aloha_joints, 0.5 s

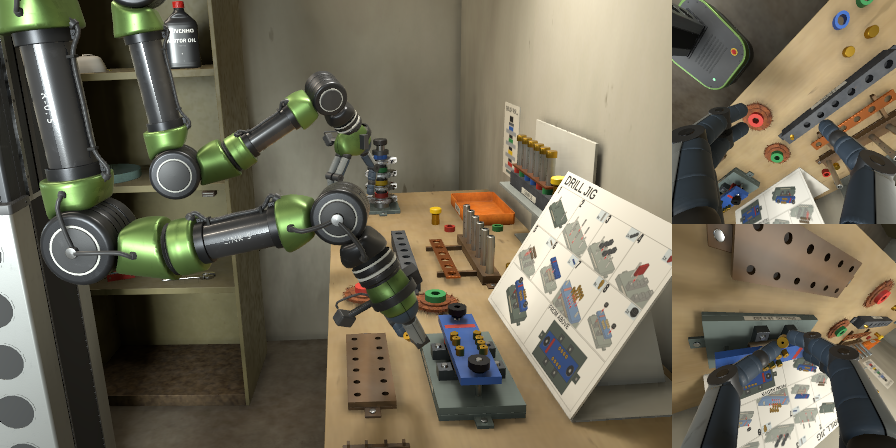R joints 7 -4 106 -4 -71 -106, 531 -204 109, 31 53 -79, -40 83 39, 14, tips 0 -12 146, 12 12 147, -12 28 146. L joints 5 -1 121 -21 -86 -151, 482 297 201, 0 0 -100, 77 64 0, 78, tips 0 48 146, 12 -47 147, -12 -47 147. Torso joints 766. Base. Camera 410 -1038 531, 2 96 -29, 100 -3 -4
[0.090, -0.015, 2.120, -0.373, -1.500, -2.627, 0.62, 0.000, 0.048, 0.146, 0.012, -0.047, 0.147, -0.012, -0.047, 0.147, 0.119, -0.073, 1.849, -0.074, -1.238, -1.849, 0.11, 0.000, -0.012, 0.146, 0.012, 0.012, 0.147, -0.012, 0.028, 0.146, 0.766, 0.000, 0.000, 0.000]

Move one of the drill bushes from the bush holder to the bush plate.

[0.091, -0.017, 2.123, -0.372, -1.501, -2.627, 0.62, 0.000, 0.048, 0.146, 0.012, -0.047, 0.147, -0.012, -0.047, 0.147, -0.094, 0.263, 1.542, -0.319, -1.402, -2.388, 0.00, 0.000, -0.008, 0.145, 0.012, 0.006, 0.145, -0.012, 0.028, 0.146, 0.766, 0.000, 0.000, 0.000]
